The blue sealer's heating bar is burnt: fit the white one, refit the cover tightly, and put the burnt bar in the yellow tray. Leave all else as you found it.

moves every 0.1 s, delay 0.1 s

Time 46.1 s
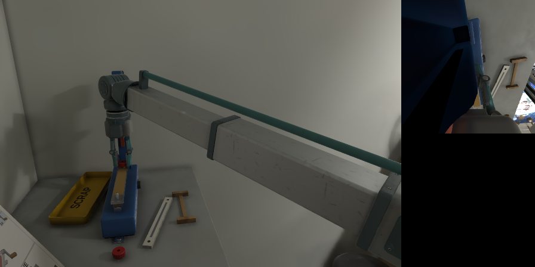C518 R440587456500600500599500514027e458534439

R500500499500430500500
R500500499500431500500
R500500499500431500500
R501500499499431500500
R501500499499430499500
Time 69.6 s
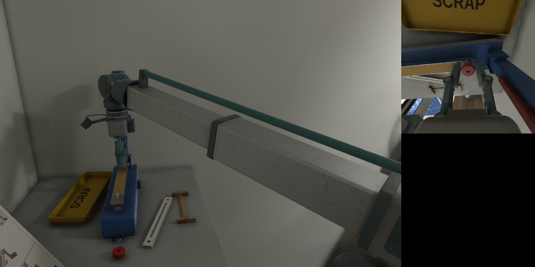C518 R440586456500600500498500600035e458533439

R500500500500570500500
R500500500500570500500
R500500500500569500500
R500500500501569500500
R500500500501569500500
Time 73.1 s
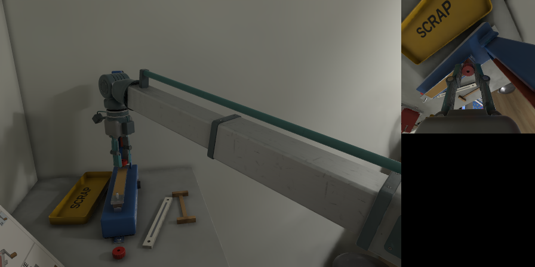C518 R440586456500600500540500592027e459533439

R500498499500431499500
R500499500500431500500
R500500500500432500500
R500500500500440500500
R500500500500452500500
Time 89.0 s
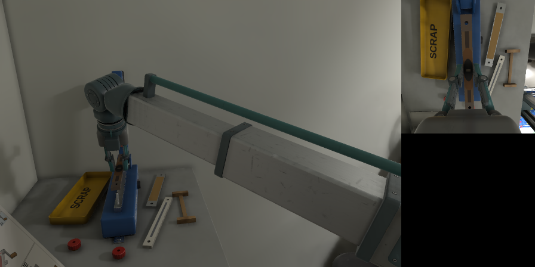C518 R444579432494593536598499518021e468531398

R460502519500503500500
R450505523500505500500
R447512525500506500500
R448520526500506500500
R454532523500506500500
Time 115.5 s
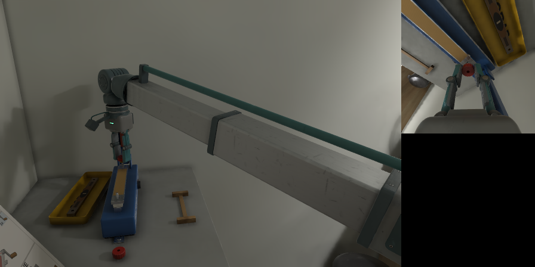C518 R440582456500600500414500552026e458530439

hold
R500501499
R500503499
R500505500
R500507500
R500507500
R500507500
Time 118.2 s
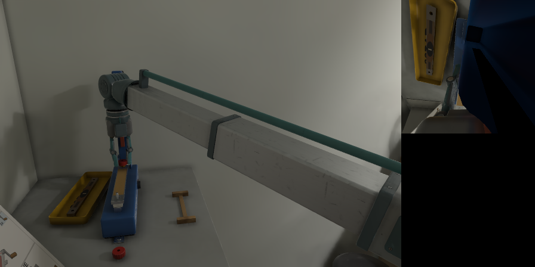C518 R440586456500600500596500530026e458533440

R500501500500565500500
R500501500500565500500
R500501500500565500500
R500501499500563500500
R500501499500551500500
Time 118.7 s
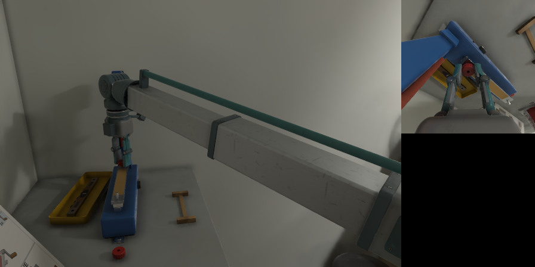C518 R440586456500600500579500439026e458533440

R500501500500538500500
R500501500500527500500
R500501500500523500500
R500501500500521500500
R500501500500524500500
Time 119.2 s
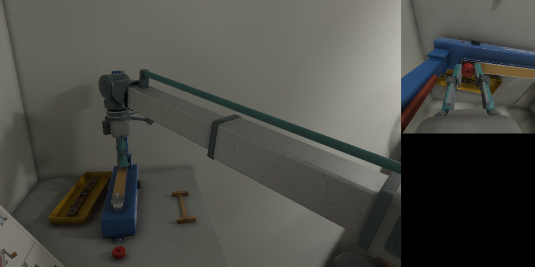C518 R440586456500600500533500405026e459533439

R500501499500535500500
R500501499500548500500
R500501499500550500500
R500501500500543500500
R500501500500527500500
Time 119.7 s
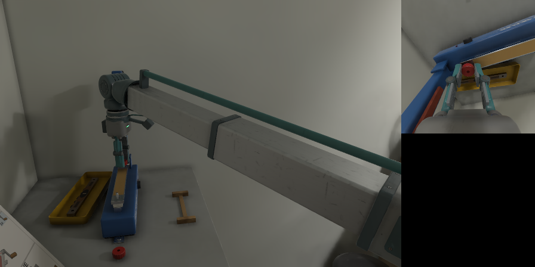C518 R440586456500600500479500402026e459533439

hold
hold
R500501500500501500500
hold
hold
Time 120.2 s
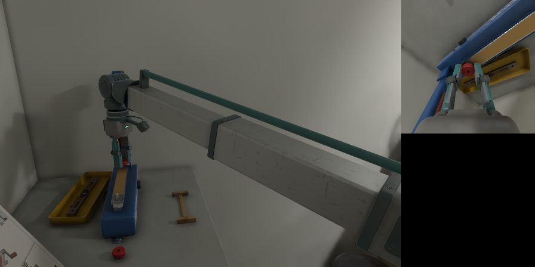C518 R440586456500600500457500410026e459533439

R500501500500487500510
R500501500500473500509
R500501500500455500500
R500501500500442500500
R500500500500435500500
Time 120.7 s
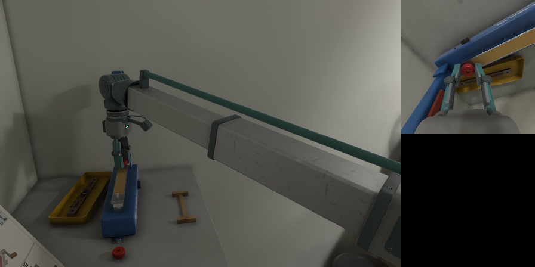C518 R440586456500600500480500402035e459534439

R500500500500432500500
R500500500500431500500
R500499500500431500500
R500499500500431500500
R500500500500431500500
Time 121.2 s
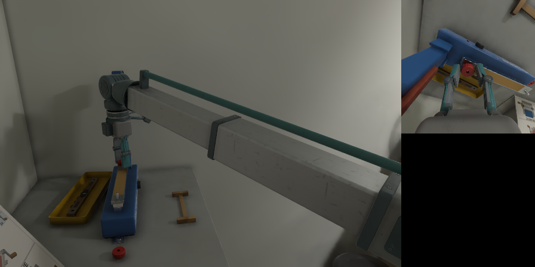C518 R440586456500600500570500429035e459534439

R500500500500431500500
R500500500500431500500
R500500500500431500500
R500500500500431500500
R499500500500431500500
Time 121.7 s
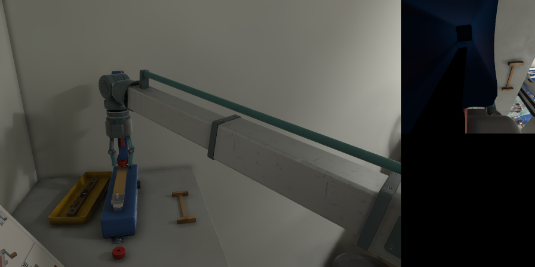C518 R440586456500600500597500522035e459533439

R499500500500431500500
R500500500500431500500
R500500500500431500500
R500500500500431500500
R500500500500431500500
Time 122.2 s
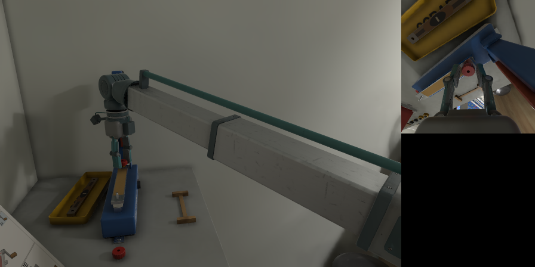C518 R440586456500600500533500595035e459533439

R500500500500431500500
R500500500500433500500
R500500500500441500500
R500500500500455500480
R500500500500483500500
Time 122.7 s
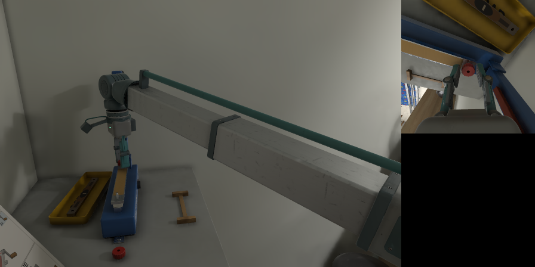C518 R440586456500600500439500579035e458533439

R500499500500512500500
R500500500500539500500
R500500500500556500500
R500500500500565500500
R500500500500568500500
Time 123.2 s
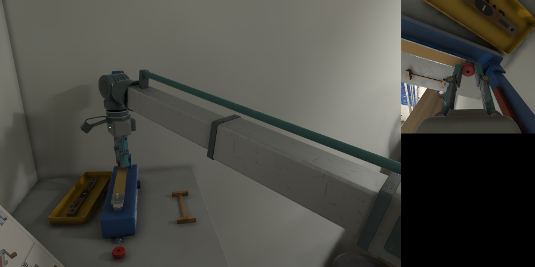C518 R440586456500600500454500589027e458533439

R500500500500569500500
R500500500500569500500
R500500500500569500500
R500500500500569500500
R500500500500569500500
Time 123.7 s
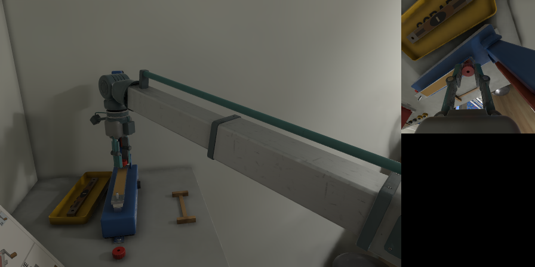C518 R440586456500600500550500587027e458533439

R500500499500569500500
R500500499500569500500
R500500499500569500500
R500500499500569500500
R500500500500569500500
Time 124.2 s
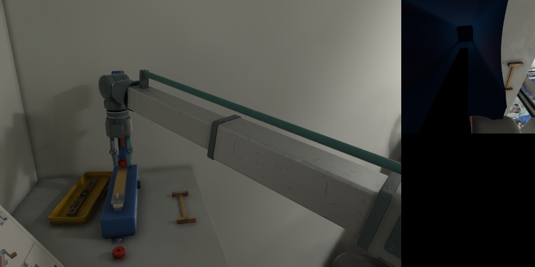C518 R440586456500600500600500504027e459533439

R500500500500569500500
R500500500500569500500
R500500499500569500500
R500500499500569500500
R500500499499569500500
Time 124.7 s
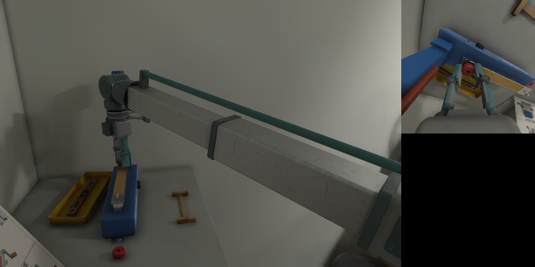C518 R440586456500600500556500417027e459534439

R500500500499567500500
R500500500500559500500
R500500500500547500500
R500500500500530500500
hold
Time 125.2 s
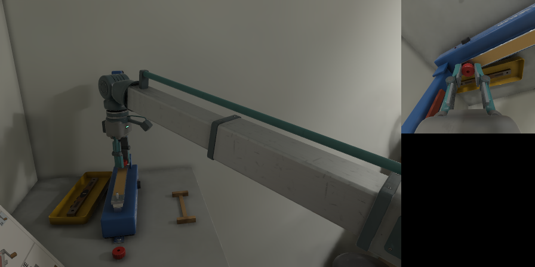C518 R440586456500600500469500405027e458534439

hold
hold
hold
R500500500500488500510
R500500500500474500508
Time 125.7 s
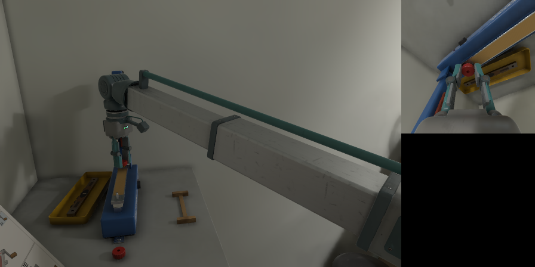C518 R440586456500600500457500410027e458534439

R500500500500455500500
R500500500499443500500
R500500500499435500500
R500500500500432500500
R500500500500431500500
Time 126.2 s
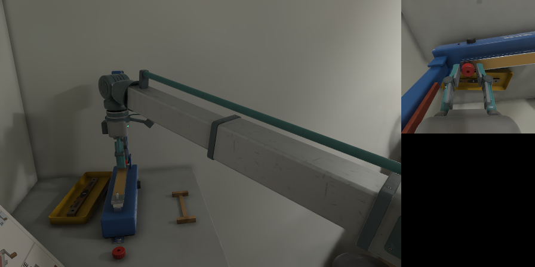C518 R440586456500600500517500401035e458534439

R500500500500431500500
R500500500500431500500
R500500500500431500500
R500500500500431500500
R500500500500431500500
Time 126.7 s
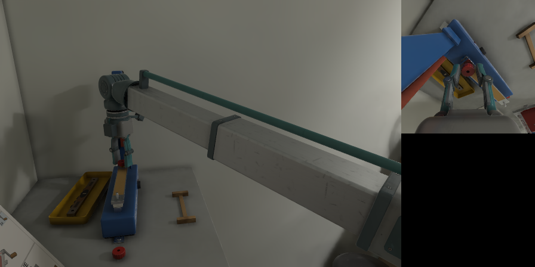C518 R440586456500600500593500463035e459534439

R500500500500431500500
R500500500500431500500
R500500500500431500500
R500500500500431500500
R500500500500431500500
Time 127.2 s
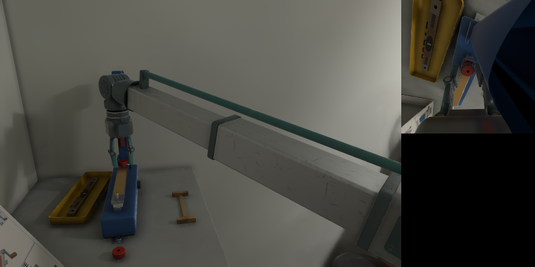C518 R440586456500600500581500559035e459534439

R500500500500431500500
R500500500500431500500
R500500500500431500500
R500500500500431500500
R500500500500433500500
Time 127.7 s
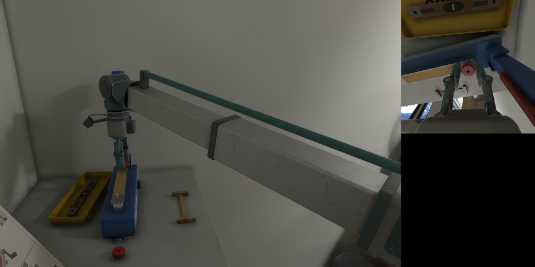C518 R440586456500600500493500600035e459534439

R500500500500441500500
R500500500500455500480
R500500500500483500500
R500500500500512500500
R500500500500539500500
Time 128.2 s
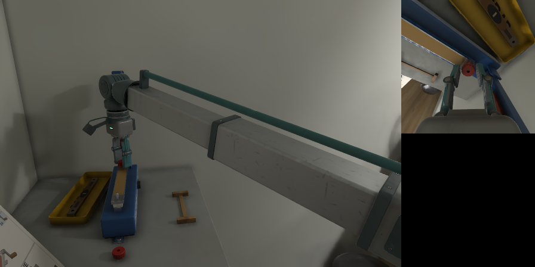C518 R440586456500600500426500567034e459534440

R500500500500556500500
R500500500500565500500
R500500500500568500500
R500500500500569500500
R500500500500569500500
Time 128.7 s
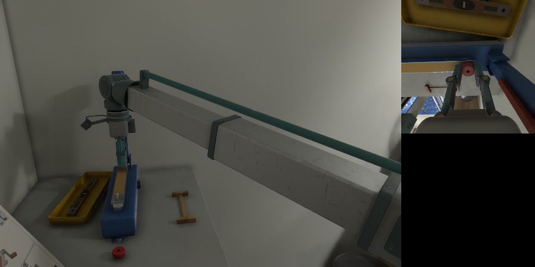C518 R440586456500600500491500600027e459534439

R500500500500569500500
R500500500500569500500
R500500500500569500500
R500500500500569500500
R500500500500569500500
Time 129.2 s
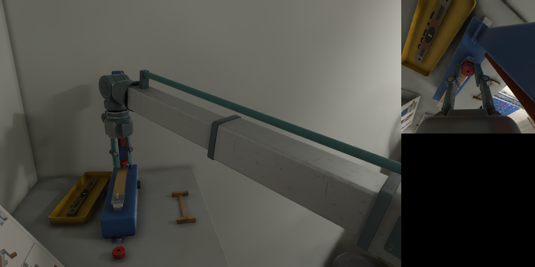C518 R440586456500600500580500560027e459534439

R500500500500569500500
R500500500500569500500
R500500500500569500500
R500500500500569500500
R500500500500569500500
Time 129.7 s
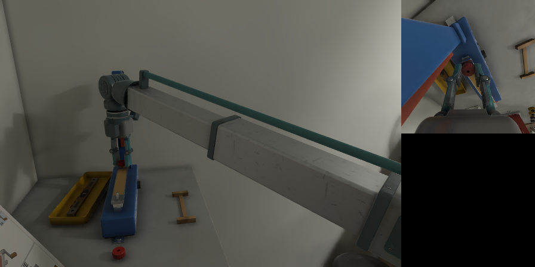C518 R440586456500600500593500464027e458534439

R500500500500569500500
R500500500500569500500
R500500500500569500500
R500500500500568500500
R500500500500559500500
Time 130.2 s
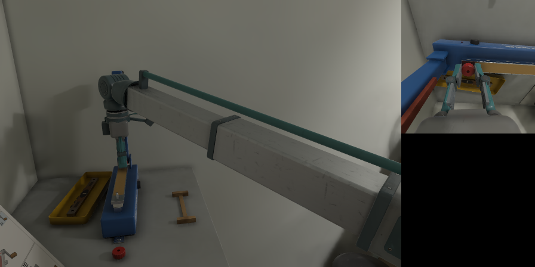C518 R440587456500600500519500402027e458534439

R500500500500547500500
R500500500500529500500
R500500500500515500500
hold
hold
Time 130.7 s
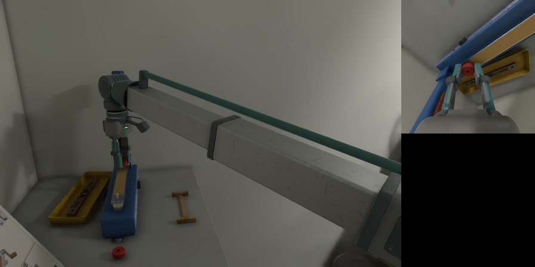C518 R440587456500600500457500410027e458534439

hold
R500500500500487500510
R500500500500473500508
R500500500500455500500
R500500500500443500500
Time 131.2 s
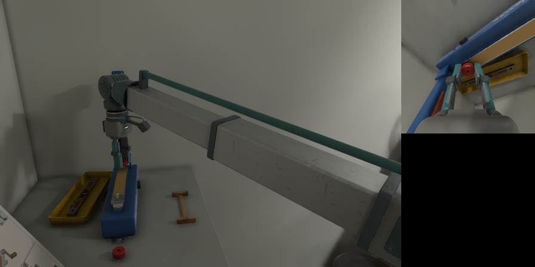C518 R440587456500600500468500405029e458534439

R500500500500435500500
R500500500500432500500
R500500500500431500500
R500500500500431500500
R500500500500431500500
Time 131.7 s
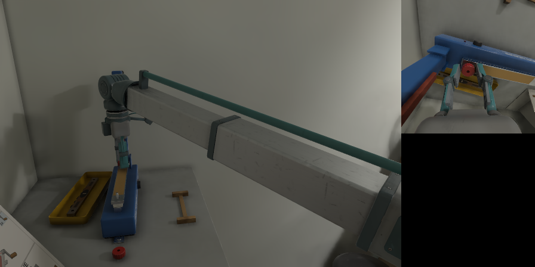C518 R440587456500600500555500416035e458534439

R500500500499431500500
R500500500499431500500
R500500500500431500500
R500500500500431500500
R500500500500431500500
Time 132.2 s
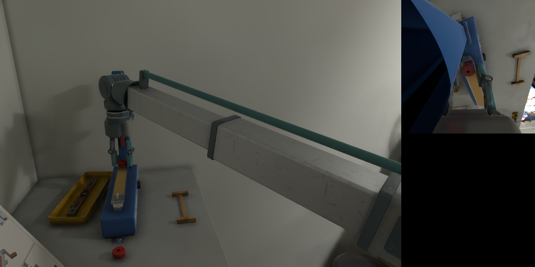C518 R440587456500600500600500502035e458534440

R500500500500431500500
R500500500500431500500
R500500500500431500500
R500500500500431500500
R500500500500431500500
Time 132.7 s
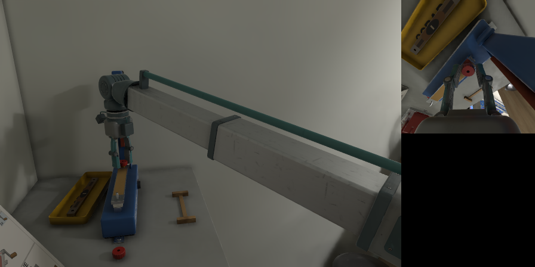C518 R440587456500600500551500586035e458534439

R500500500500431500500
R500500500500431500500
R500500500500433500500
R500500500500442500500
R500500499500455500480
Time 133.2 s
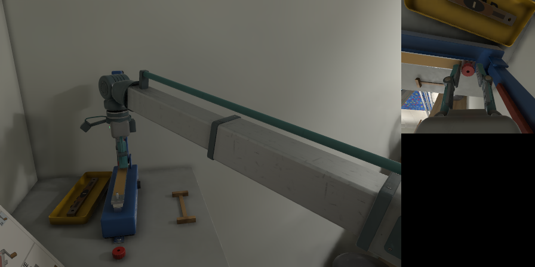C518 R440587456500600500454500589035e458534440

R500500500500483500500
R500500500500511500500
R500500500500539500500
R500500500500556500500
R500500500500565500500
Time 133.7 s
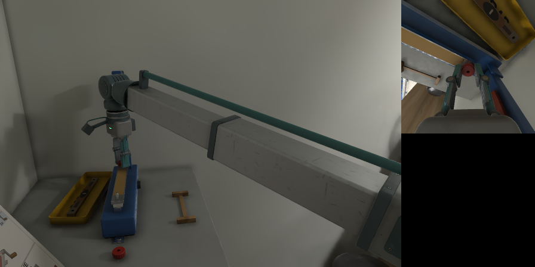C518 R440587456500600500438500579026e458534439

R500500500500568500500
R500500500500569500500
R500500500500569500500
R500500500500569500500
R500500500500569500500
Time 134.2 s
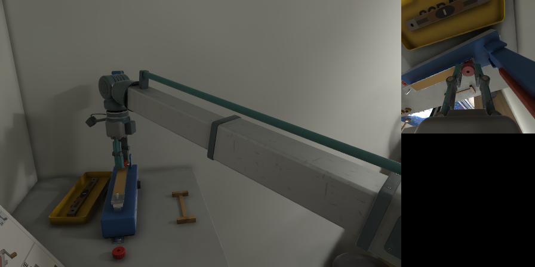C518 R440587456500600500531500595026e458534439

R500500500500569500500
R500500499500569500500
R500500499500569500500
R500500499500569500500
R500500499500569500500
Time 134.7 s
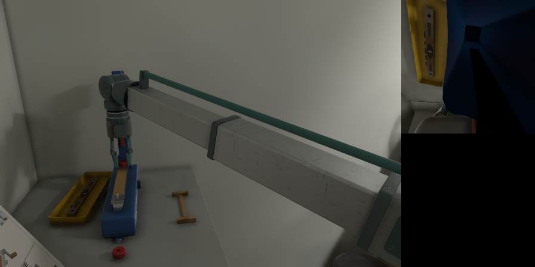C518 R440587456500600500597500524026e458534439

R500500500500569500500
R500500500500569500500
R500500500500569500500
R500500499500569500500
R500500499500569500500
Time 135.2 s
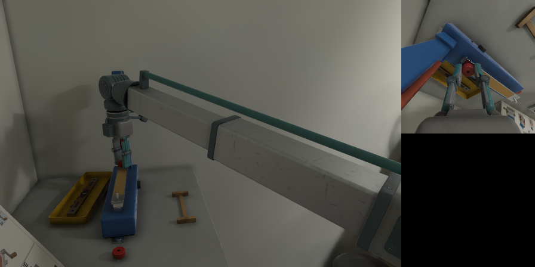C518 R440587456500600500572500430026e458534439

R500500499500569500500
R500500500500568500500
R500500500500559500500
R500500500500547500500
R500500500500530500500
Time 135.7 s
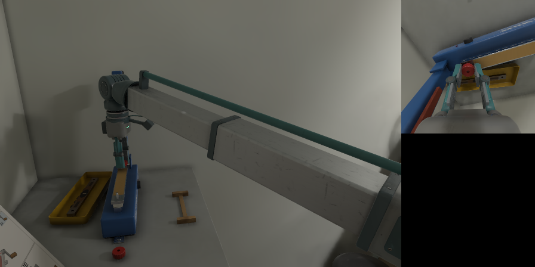C518 R440587456500600500481500402026e458534439

hold
hold
hold
hold
R500500500500488500510
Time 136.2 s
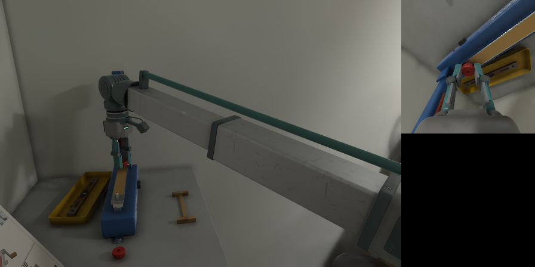C518 R440587456500600500456500410026e458534439

R500500500500473500509
R500500500500455500500
R500500500500443500500
R500500500500435500500
R500500500500432500500
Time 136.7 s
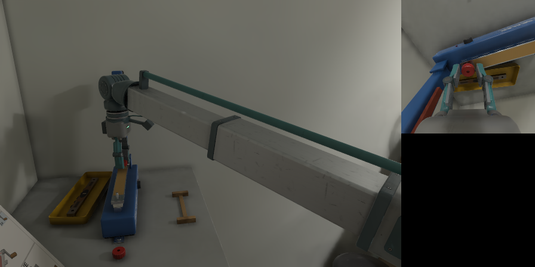C518 R440587456500600500498500400035e458534439

R500500500500431500500
R500500500500431500500
R500500500500431500500
R500500500500431500500
R500500500500431500500
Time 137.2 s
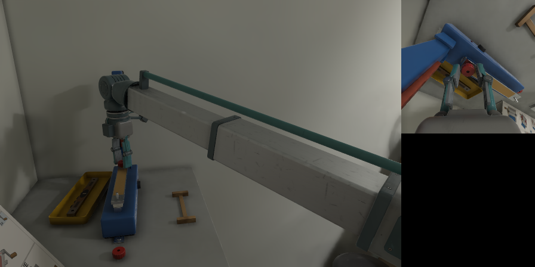C518 R440587456500600500583500445035e459534439

R500500500500431500500
R500500500500431500500
R500500500500431500500
R500500500500431500500
R500500500500431500500
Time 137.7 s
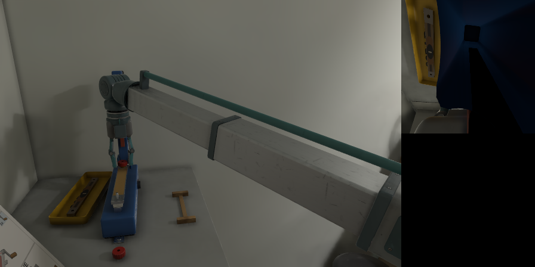C518 R440587456500600500591500542035e459534439

R500500500500431499500
R500500500500431500500
R500500500500431500500
R500500500500431500500
R500500500500431500500
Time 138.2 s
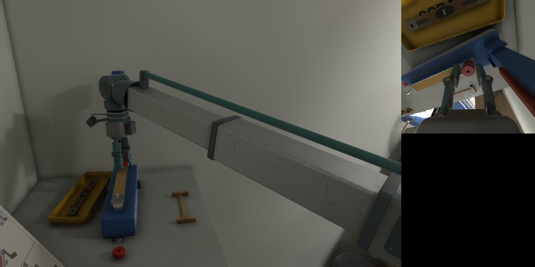C518 R440587456500600500513500599035e459534440

R500500500500433500500
R500500500500441500500
R500500500500455500480
R500500500500483500500
R500500500500512500500
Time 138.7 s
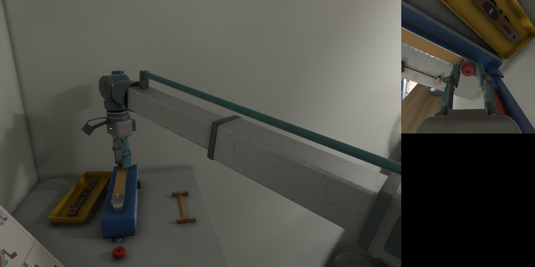C518 R440587456500600500429500571035e458534440

R500500500500539500500
R500500500500556500500
R500500500500565500500
R500500500500568500500
R500500500500569500500
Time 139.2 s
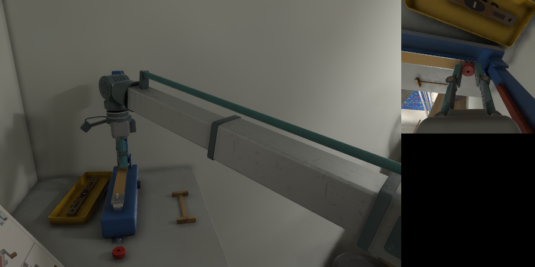C518 R440587456500600500471500596027e459534440

R500500500500569500500
R500500500500569500500
R500500500500569500500
R500500500500569500500
R500500500500569500500
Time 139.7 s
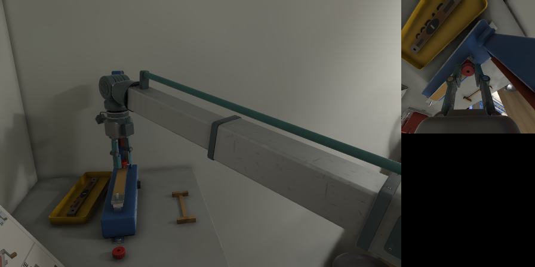C518 R440587456500600500566500575027e459534439

R500500500500569500500
R500500500500569500500
R500500500500569500500
R500500500500569500500
R500500500500569500500
